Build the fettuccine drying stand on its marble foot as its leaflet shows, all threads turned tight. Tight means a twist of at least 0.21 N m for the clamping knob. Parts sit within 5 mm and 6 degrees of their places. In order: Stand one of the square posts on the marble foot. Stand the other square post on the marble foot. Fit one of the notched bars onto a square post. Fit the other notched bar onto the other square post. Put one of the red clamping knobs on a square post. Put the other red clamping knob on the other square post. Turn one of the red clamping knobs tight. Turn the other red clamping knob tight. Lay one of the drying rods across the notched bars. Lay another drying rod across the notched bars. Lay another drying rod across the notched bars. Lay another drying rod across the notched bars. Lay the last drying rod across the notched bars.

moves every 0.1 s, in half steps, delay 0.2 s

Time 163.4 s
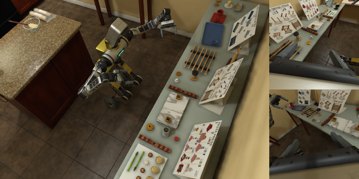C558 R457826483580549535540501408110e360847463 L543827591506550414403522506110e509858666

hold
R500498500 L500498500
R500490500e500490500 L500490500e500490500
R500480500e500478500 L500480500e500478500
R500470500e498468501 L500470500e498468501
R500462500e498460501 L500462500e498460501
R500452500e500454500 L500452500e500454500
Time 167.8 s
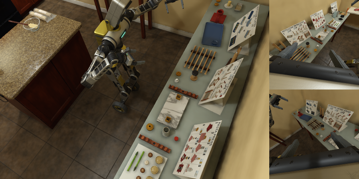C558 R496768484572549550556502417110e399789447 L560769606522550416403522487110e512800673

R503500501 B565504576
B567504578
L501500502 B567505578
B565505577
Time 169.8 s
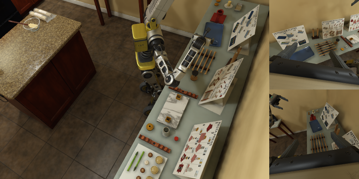C558 R595768515545549575585501448110e530789442 L603769652555550433417522448110e529800695

B500500442
B500500437
L502500499 B500500432
R499500498 B500500428
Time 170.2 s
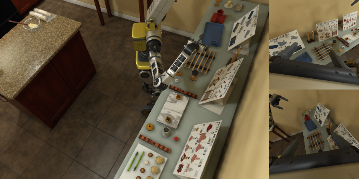C558 R586768501555549567577501436110e508789438 L615769635544550426410522461110e550800687

B500500424
L499500498 B500500421
B500500419
B500500417
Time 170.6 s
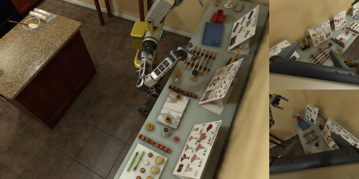C558 R568768482569549553560501420110e478789439 L626769607526550418404522482110e575800672

B500500416
B500500415
B500500415
B500500415
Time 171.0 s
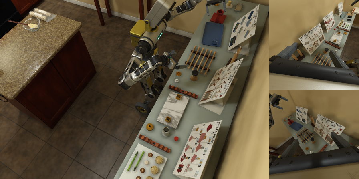C558 R544768467580549534538501408110e446789447 L632769573505550414403522507110e599800649

B500500417
B500500419
B500500422
B500500425
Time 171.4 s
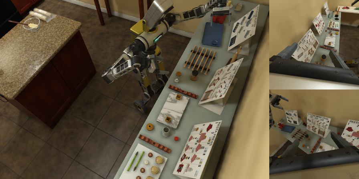C558 R517768458586549513514501401110e418789464 L628769539483550415407522531110e615800621

B500500428
B500500432
B500500437
L501500502 B500500443
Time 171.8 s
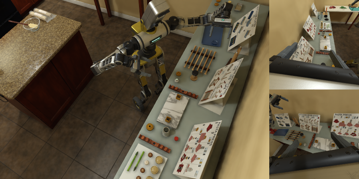C558 R493768456587549494493501400110e397789483 L619769511466550421416522550110e624800594

B500500448
B500500454
B500500461
R503500501 B500500468
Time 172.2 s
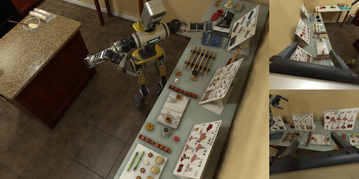C558 R473768458585549479476501403110e384789500 L607769491452550428426522564110e626800574

L501500502 B500500474
B500500481
B500500489
R502500499 L503500501
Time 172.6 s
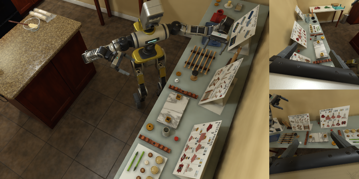C558 R466768460583549474469501405110e379789509 L601769483447550431431522569110e626800563

L503500501
hold
hold
hold
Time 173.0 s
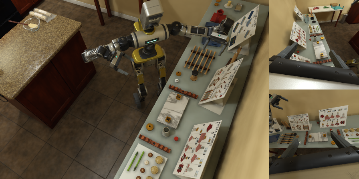C558 R466768460583549473469501405110e379789509 L601769483447550431431522569110e626800563

hold
L504502500502498499500
L511504498503494498500
L517506497507488496500e503488512
L526508496510482494500e504480518
L536510497513478494500e505474523
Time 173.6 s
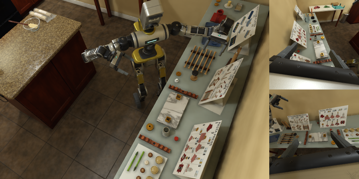C558 R466768460583549473469501405110e379789509 L603770483451553430428521566110e626799564

L546514498513474494500e504478526
L556518503515468493500e504476530
L567520510516464492500e504476533
Re499498503 L579520517516458492500e501474539
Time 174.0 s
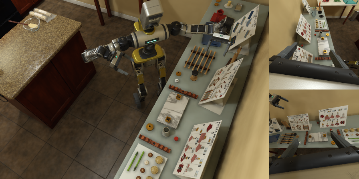C558 R466768460583549473469501405110e379789509 L611772482465560428419519556110e627793569

L590526524516454495500e498476546
L600530537515450498500e495482550
L608532549515448498500e492486552
L611536561514446501500e492494552
